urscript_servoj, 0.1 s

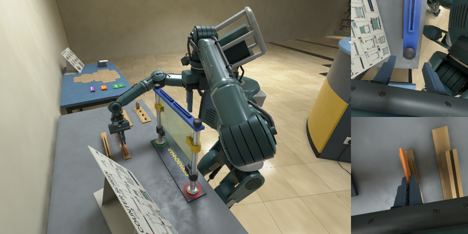R joints 94 17 -118 57 127 -68 97, 569 -98 71, -13 28 -95, 93 37 -2, 3. L joints 137 52 -75 120 147 -115 -172, 217 200 445, -1 0 -100, -98 -22 1, 54. Torso joints 362. Base. Camera 340 710 721, -7 -85 -52, -100 9 0
servoj([1.6334, 0.2990, -2.0585, 0.9863, 2.2230, -1.1799, 1.6924]) # right
rq_move(248) # right
servoj([2.3962, 0.9107, -1.3031, 2.0882, 2.5641, -2.0090, -3.0025]) # left
rq_move(130) # left
set_torso([0.362])
set_base([0.000, 0.000, 0.0000])

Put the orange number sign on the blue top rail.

servoj([1.6848, 0.3169, -2.0373, 1.0199, 2.2233, -1.2231, 1.7214]) # right
rq_move(255) # right
set_base([0.000, 0.000, 0.0003])
